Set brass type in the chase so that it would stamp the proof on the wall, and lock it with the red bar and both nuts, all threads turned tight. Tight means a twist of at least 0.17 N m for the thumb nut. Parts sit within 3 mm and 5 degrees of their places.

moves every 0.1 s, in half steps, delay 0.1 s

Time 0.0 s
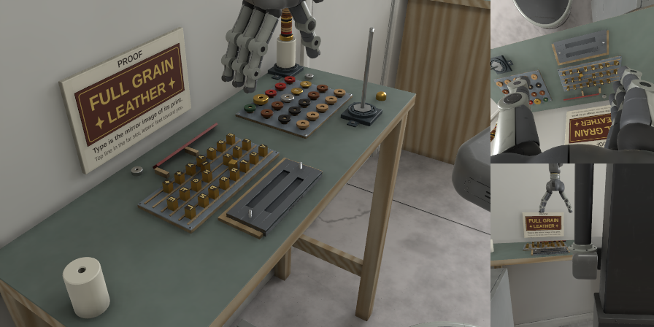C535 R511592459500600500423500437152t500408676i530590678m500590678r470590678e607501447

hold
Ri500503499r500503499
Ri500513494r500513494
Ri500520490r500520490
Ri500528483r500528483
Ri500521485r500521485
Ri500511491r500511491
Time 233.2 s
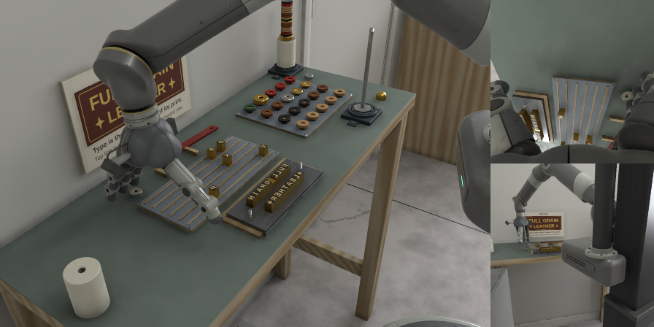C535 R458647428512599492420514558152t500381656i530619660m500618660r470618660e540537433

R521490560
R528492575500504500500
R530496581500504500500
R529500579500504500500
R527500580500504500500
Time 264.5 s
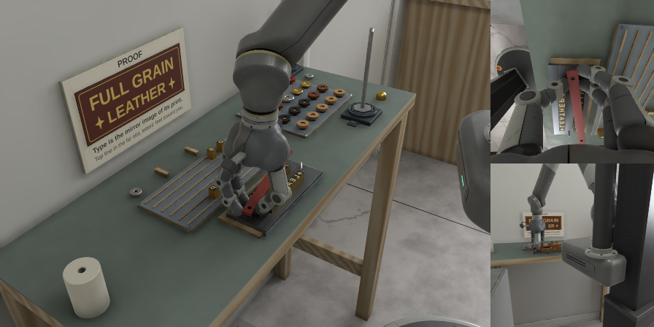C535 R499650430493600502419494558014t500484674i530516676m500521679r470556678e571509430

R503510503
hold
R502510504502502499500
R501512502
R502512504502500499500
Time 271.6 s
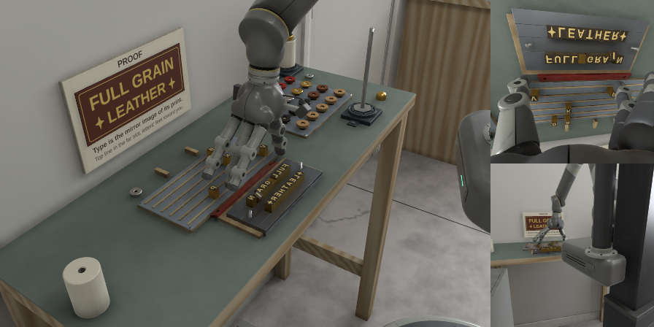C535 R501649460492599489442486420152t500407676i530624657m500591678r470624657e576511457

R496504495
R489500485
R479498470
R469500459
R465500454
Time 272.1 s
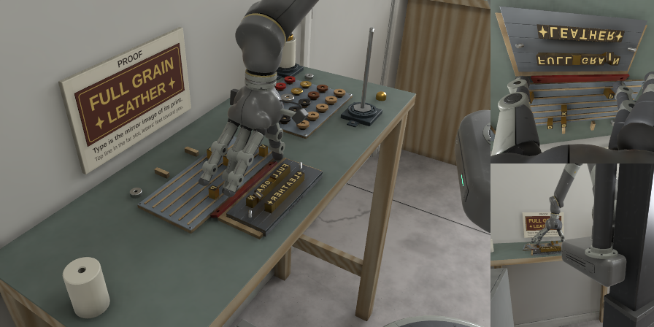C535 R498649456492599489442486420152t500407676i530624657m500591678r470624657e573512455

R466500451
R467500453
R468500455t500501500
R466500456
R467500453
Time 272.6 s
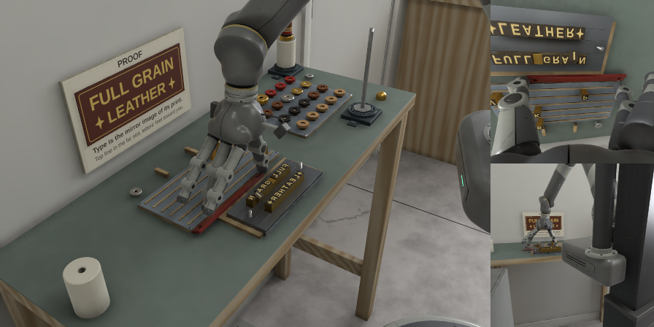C535 R489649443492599489442487420152t500407676i530624657m500591678r470624657e566514451

R467500453
R468500455t500501501
R468500455
R466500456t500502501
R466500456
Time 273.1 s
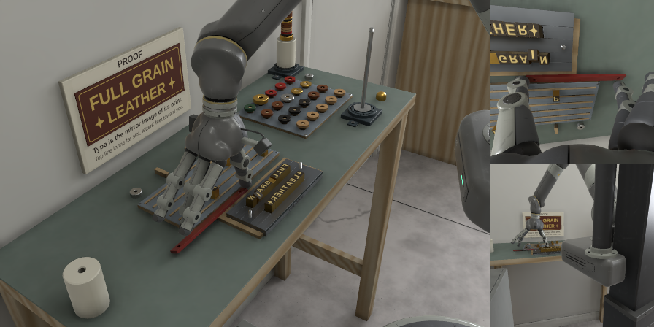C535 R480649430492599489442487420152t500406676i530624657m500591678r470624657e560518445

R468500455
R468500455
R467500453
R468502455
R471500462
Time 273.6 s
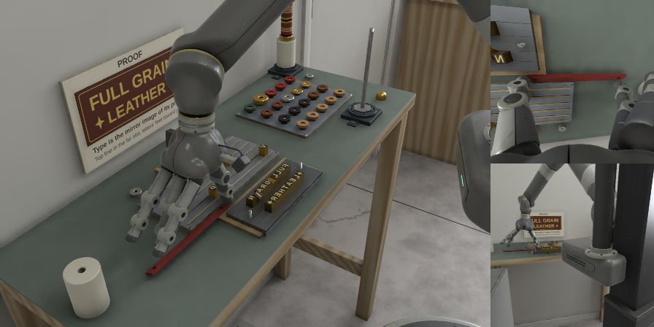C535 R471649418492599489442487420152t500408676i530624657m500591678r470624657e553522440

R483500475
R493494490
R499484498
R501470502
R501456502t500499500
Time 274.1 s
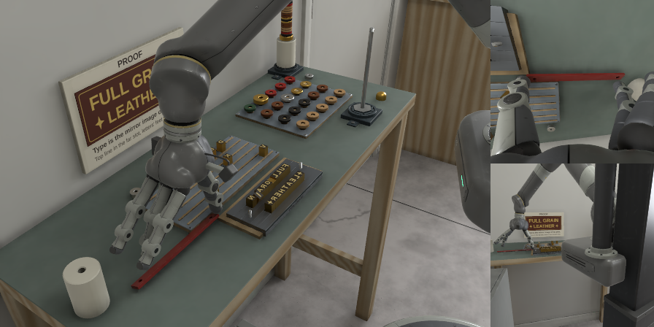C535 R467647413492599489442486420152t500408676i530624657m500591678r470624657e553522438

R500456500
R500470500
R500486500
hold
R501498502
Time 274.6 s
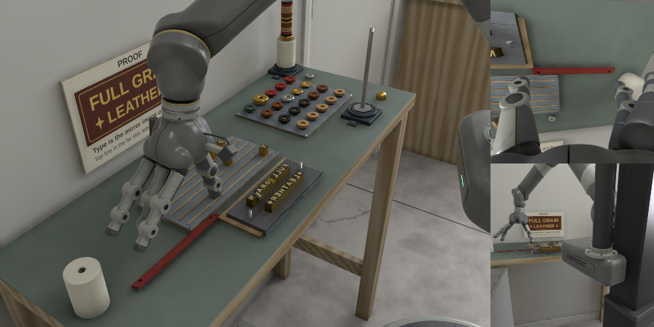C535 R467639413492599489442486420152t500407676i530624657m500591678r470624657e556520438

hold
hold
R506512508
R511526517
R511538515
R506542508
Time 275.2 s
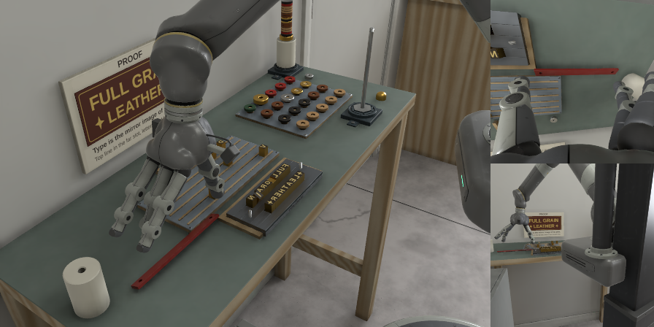C535 R469642416492599489442486420152t500407676i530625657m500591678r470624657e556521439

R503536501
R499522498
R495510493
R491502489
R489500483
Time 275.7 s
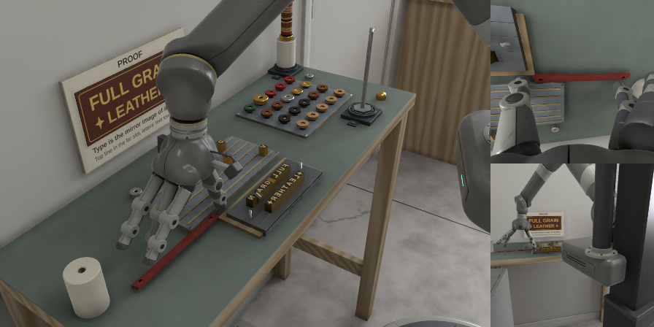C535 R469649415492599489442486420152t500407676i530624657m500591678r470624657e553523439

R489500483
R490498487
R493500490
R495500493
R497498497
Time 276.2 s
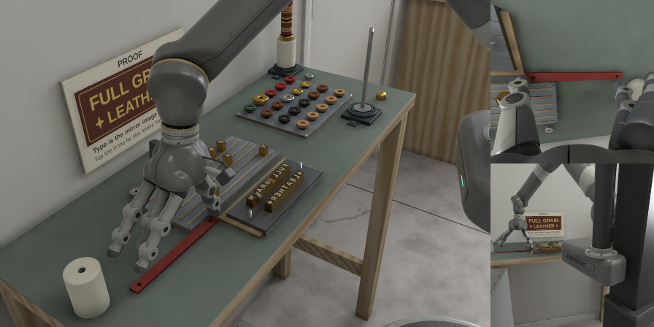C535 R466649412492599489442486420152t500407676i530624657m500591678r470624657e551525437

R500488500
R503476503
R504460505
R504452505
R502462506
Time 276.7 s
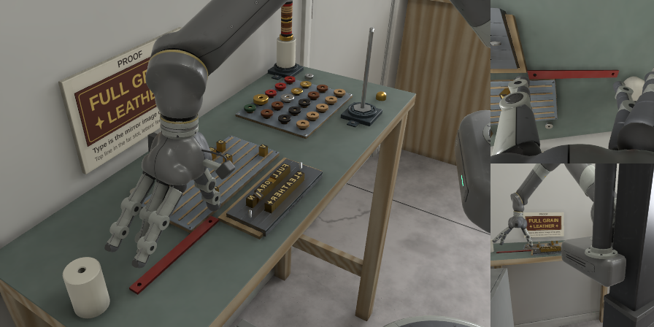C535 R466643412491599489442486420152t500407676i530625657m500591678r470624657e555521438

R502480504
R501494502
hold
hold
R503500503t500509500m500491500
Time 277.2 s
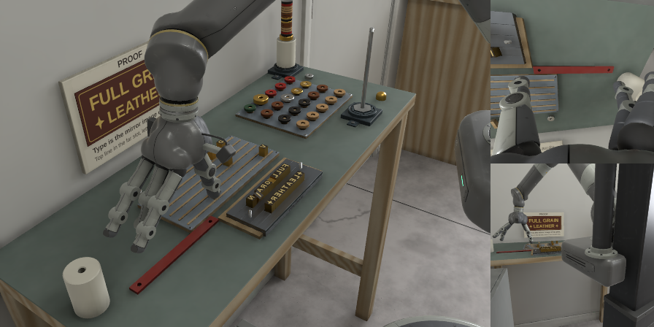C535 R467639413492599489442486420152t500407676i530624657m500591678r470624657e556520438

R509500507t500513500m500488500
R520502516502500499500m500489500
R532504523t500508499m500489500
R539506531503500497500t500507499m500489500
R543506534503500497500t500507500m500489500
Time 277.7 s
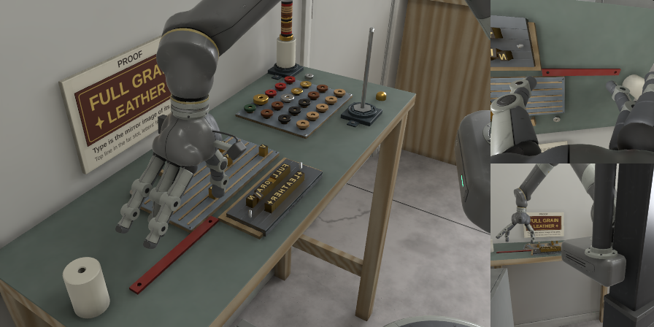C535 R473640418493599490442488419127t500422676i530624657m500572678r470624657e560517439

R544506531503500497500t500507500m500489500
R544506531505500496500t500507500m500489500
R544504531t500507500m500489500
R544502531503500497500t500508500m500489500
R543500534505500496500t500508500m500489500
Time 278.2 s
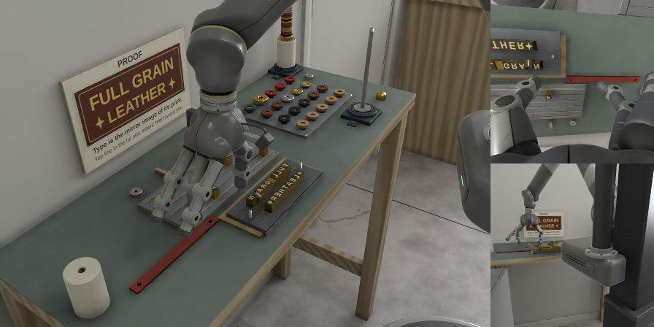C535 R485641427495600493442492419100t500432676i530625657m500556678r470624657e567512441

R543500534t500509499m500488496
R544500531503500497500t500509499m500488490
R544500531505500496500t500510500m500488485
R538500527t500510500m500489486
R532502523504500498500t500510500m500489492
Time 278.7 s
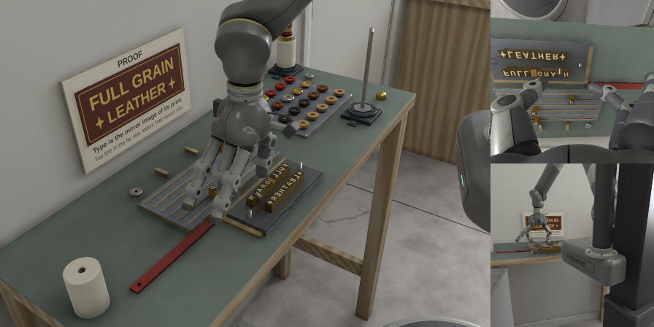C535 R497641435497600497442496419068t500445676i530624657m500535664r470624657e574508442

R522510517t500511493m500490497
R510520509t500512488m500494499
R503520503t500512484m500494499
R501514502t500512487m500495499
Rt500509493
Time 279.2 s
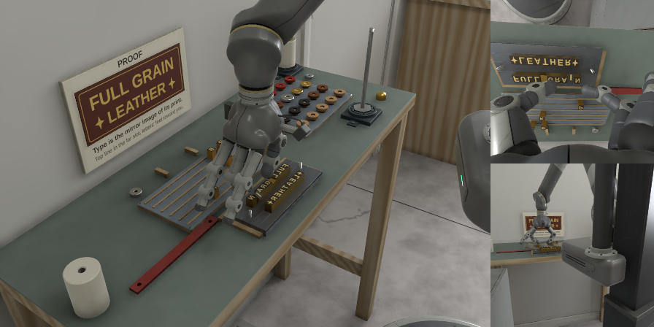C535 R500645438498600498442497419038t500464661i530624657m500524660r470624657e574509443

R500504500t500507497
Rt500505500m500499500
Rt500505500
Rt500503501
Rt500505499i500497503m500494498r500497503
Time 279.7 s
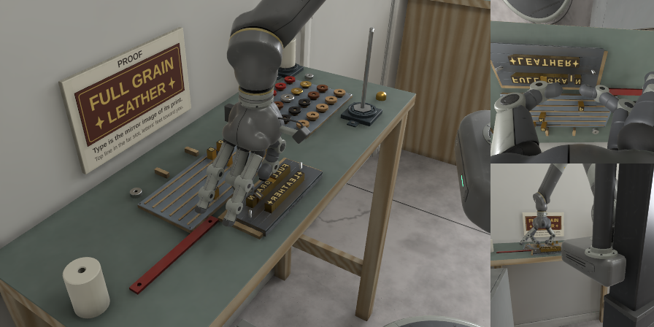C535 R500646438498600498442497419027t500472658i530624657m500522660r470624657e573509443

R500500500t500503500i500501500m500499500r500501500
R500510500499500498500t500504499i500498502m500494498r500498502
R500520500t500501500i500501499m500503501r500501499
R500522500m500503501
R500518500i500504496
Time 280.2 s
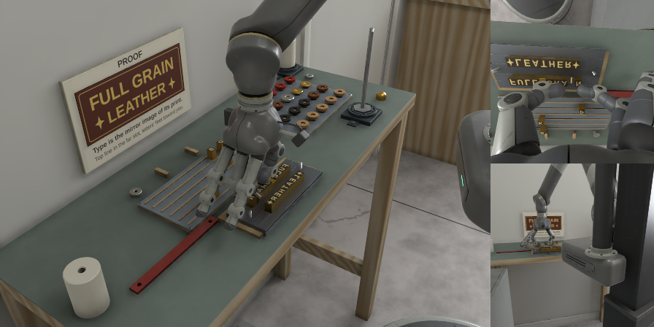C535 R500649438499600497442497419022t500476657i530622660m500520659r470624658e571510443

R500510500
R500506500
Ri500504496
R502502499
hold
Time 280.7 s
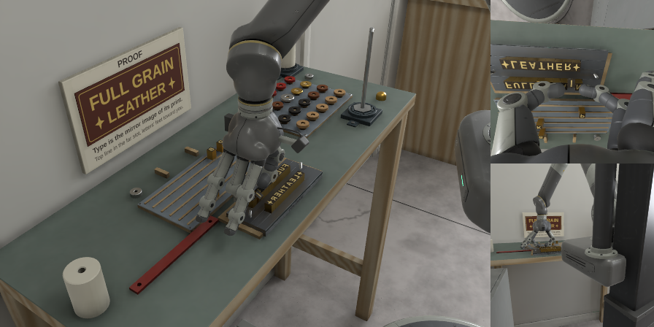C535 R500651438499600497442497419023t500475657i530622660m500522660r470624657e570511444

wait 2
Rt500505500i500503497m500495500
R498502501
Rm500495500
Rt500503501m500495500
Rt500503501m500495500
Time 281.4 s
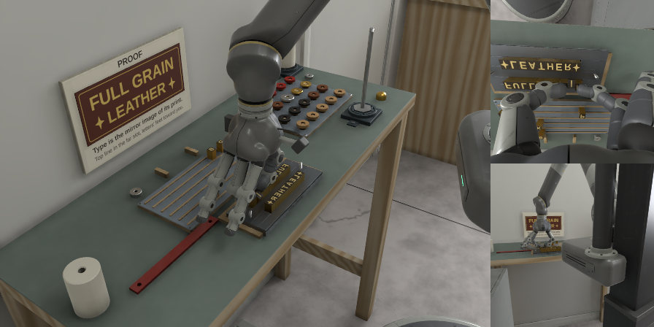C535 R500651438499600497442497419014t500480657i530621660m500517660r470624657e570511444

Rm500495500
Rt500504500m500495500
Rt500504500m500499500
Rt500500499m500499499
Rt500501498i500502498m500496497r500496503
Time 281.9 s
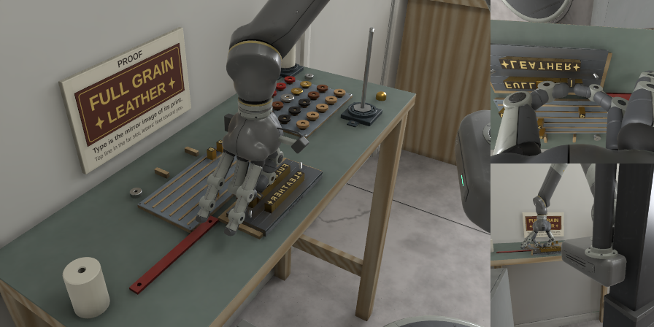C535 R500651438499600498442497419007t500483658i530621660m500513661r470624657e570511444

Rt500501498i500497502m500494497r500493506
Rt500502499i500495504r500492506
Ri500495504r500492506
Ri500498502r500492506
Ri500499501r500492505
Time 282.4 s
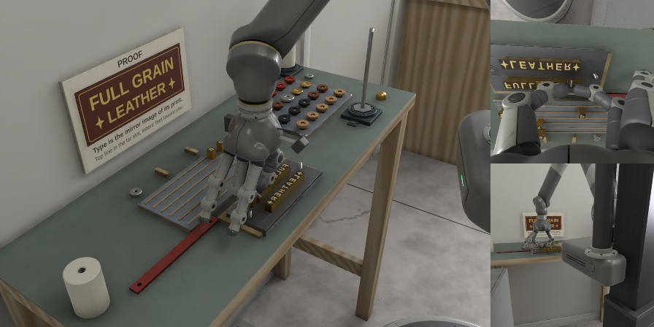C535 R499651438499600498442497419007t500482657i530612667m500512660r470615664e570511444

Rr500492505
Ri500499501r500492505
hold
Rr500494504
hold
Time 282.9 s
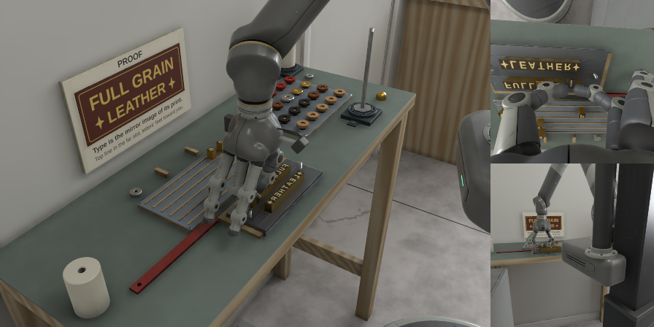C535 R499651438499600498442497419007t500482657i530611668m500512660r470604672e570511444

hold
R503500501
R503498501
R502496499
R502496499
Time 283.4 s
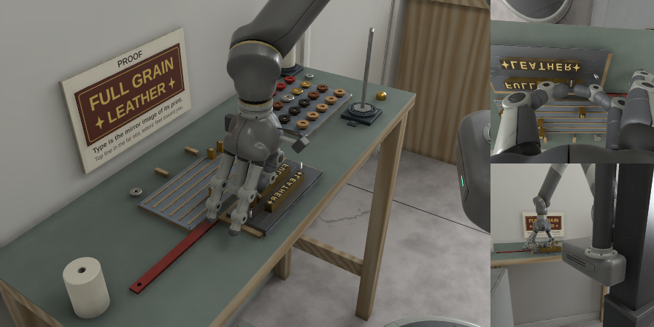C535 R500651438499600497442497419007t500482658i530611668m500512660r470601674e570511444

R500498500499500498500
R498498501495500493500
R497498503491500489500
R495500504489500483500
R495502504488500481500
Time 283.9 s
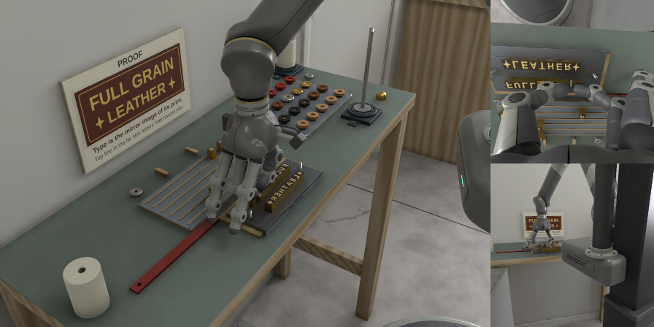C535 R500650438505600493442497419007t500482658i530611668m500512660r470601674e567513447

R495504504486500482500
R495502504487502484500
R495502504489500485500
R497502503493500490500
R499502503495500493500
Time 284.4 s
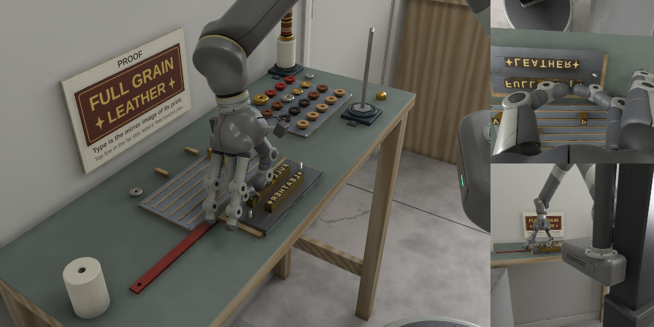C535 R499651439520596482441497419007t500482658i530611668m500512660r470601674e560520452

hold
hold
Rm500497498
Rt500501500m500499500
Rt500499500m500501500
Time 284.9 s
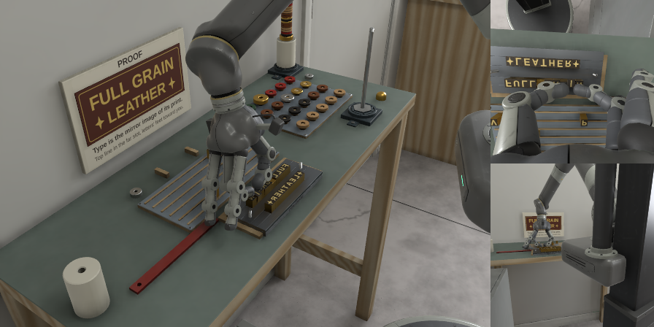C535 R499651439522596481441497419007t500482657i530611668m500512660r470601674e559521453

Rt500497500m500502500
Rt500496500m500504500
Rt500494500m500505500
Rt500488501i500507495m500514500r500512493
Rt500487501i500508494m500515500r500516490
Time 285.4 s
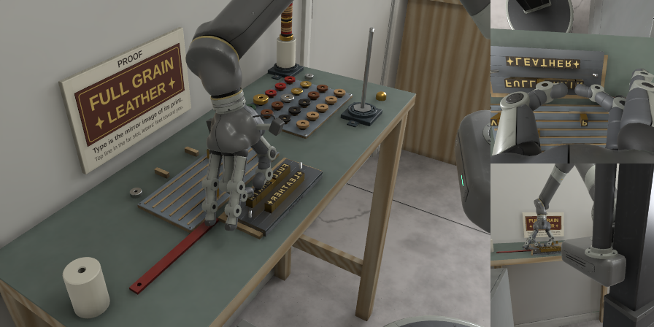C535 R499651439522596481441497419015t500478657i530611668m500517660r470601674e559521453

Rt500488501i500508494m500509500r500516489
Rt500491501i500507494m500502500r500512490
R500500500t500493502i500505495r500509493
R500494500t500496502i500505496m500498500r500506495
R500486500501502502500t500498502i500505496r500503497
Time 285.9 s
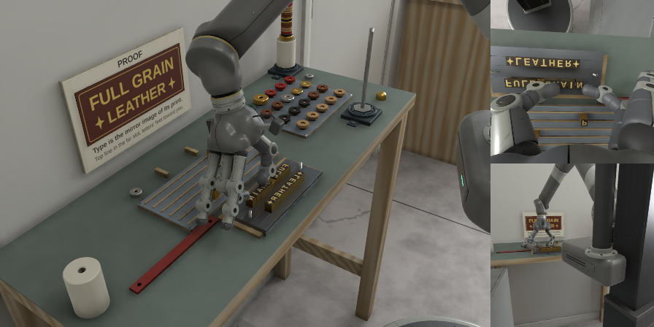C535 R499650439522596481441497419039t500465658i530619662m500527660r470623659e559520453

R500478496510506513500t500504500i500503497
R502472490521510524500t500507499i500504497r500504496
R503474486523512529500t500507499r500505496
R500484489520512526500
R498494496513508516500
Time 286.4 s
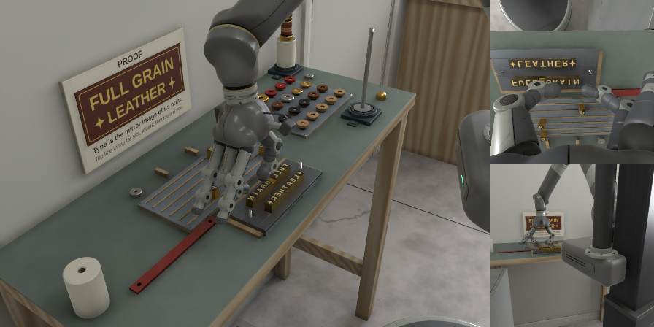C535 R498645437504600493435497424033t500470658i530624658m500526660r470623659e571510444

R499498498508504508500
hold
hold
hold
R494500496500506500500
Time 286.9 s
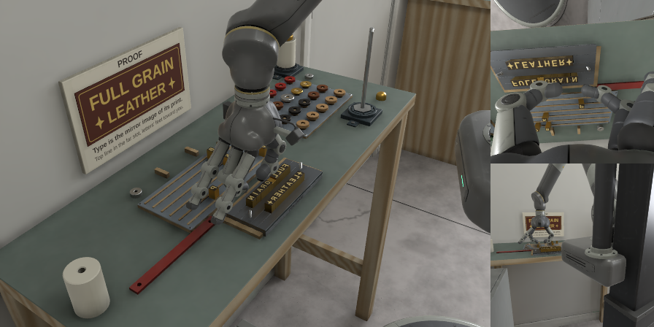C535 R498644437498600498433497426032t500471658i530624657m500526660r470625657e573509442

R486498488500516500500
R470498476502536499500
R452500464501554497500
R441502453499568498500
R438500450500574500500
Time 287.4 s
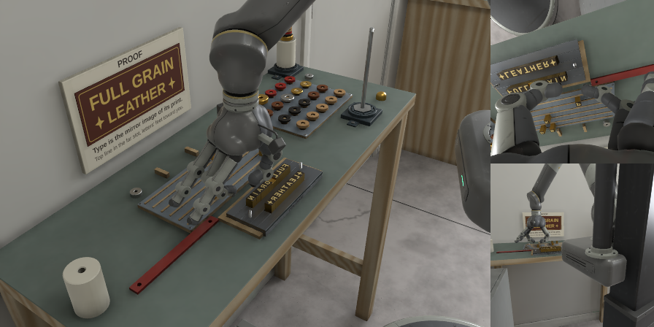C535 R490644430499600499413499451032t500471658i530624657m500526660r470625657e566513436

R437500449500576500500
R437500449500576500500
R435500449501576502500
R438500450502576504500
R444500454502568504500
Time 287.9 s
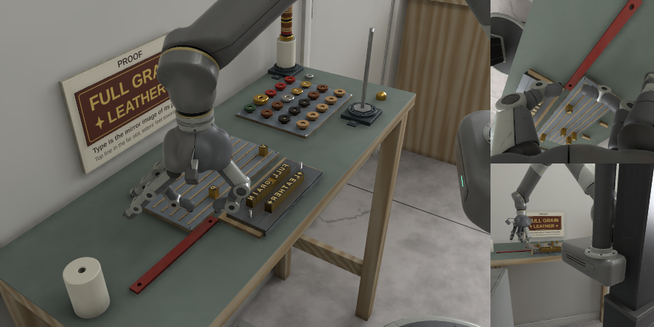C535 R473644416499600501402499522032t500471658i530624657m500526660r470625657e554522424

R453504461499556503500
R470522476499538503500
R484540487501520502500
R494534496501508502500
R497518499
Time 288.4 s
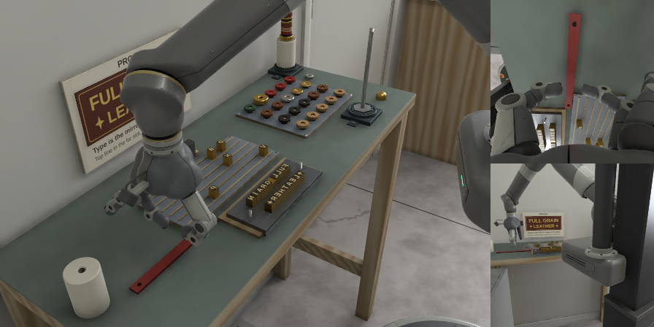C535 R463650409499600502418498558032t500471658i530624657m500526660r470625657e548529417

R503508501
hold
hold
R500500500
hold
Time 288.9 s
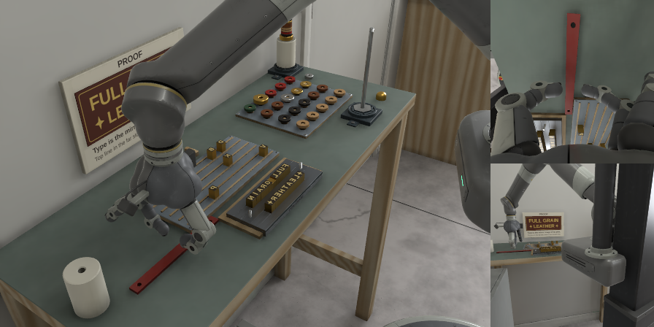C535 R463652409498600502418497558032t500471658i530624657m500526660r470625657e548529417

hold
R502512499
R503524497
R501530497500502500500
R500526500
R501518502
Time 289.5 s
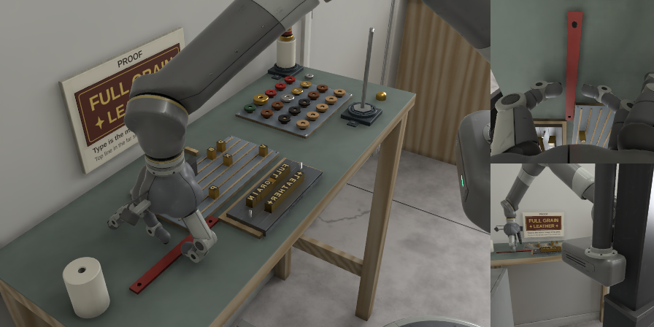C535 R464657408498600502419497558032t500471658i530624657m500526660r470625657e546532416

R500512500
R500508500
R500504500
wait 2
Rt500503500m500495500
hold
